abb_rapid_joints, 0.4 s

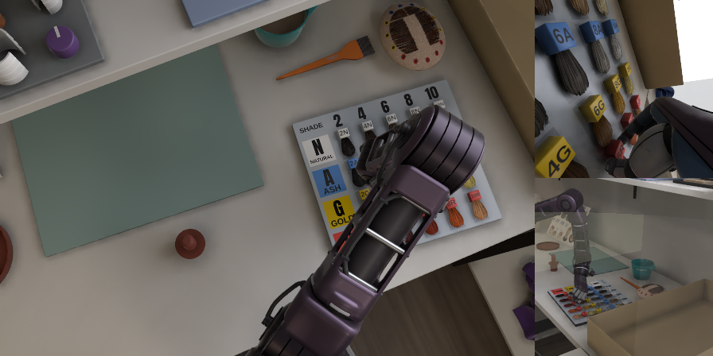R joints 0 118 -78 117 -99 58 -49, 3 -508 30, -41 32 -85, -62 -79 1, 10, tips 13 23 104, 13 53 106, 6 38 53, -8 35 47, -18 34 43. Torso joints 572. Base. Camera 126 -166 1130, 14 -19 -97, -81 -59 0
MoveAbsJ [-0.2,118.4,-77.8,117.2,-99.1,57.5,-49.4], vmax, fine, tool0;
g_MoveTo 10.1;
Set_thumb [12.9,22.7,104.3];
Set_index [12.7,53.1,105.6];
Set_middle [5.6,37.6,52.6];
Set_ring [-8.1,34.6,47.2];
Set_little [-18.0,33.7,43.2];
Set_torso [571.9];
Set_base [0.0,0.0,0.0];

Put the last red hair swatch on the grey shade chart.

MoveAbsJ [0.1,120.0,-77.9,118.2,-98.5,57.4,-50.1], vmax, fine, tool0;
g_MoveTo 24.6;
Set_thumb [12.7,13.6,104.3];
Set_index [12.7,65.0,105.6];
Set_middle [5.6,35.6,58.8];
Set_ring [-8.1,34.1,53.6];
Set_little [-18.1,32.7,47.4];
Set_base [0.0,0.2,0.0];
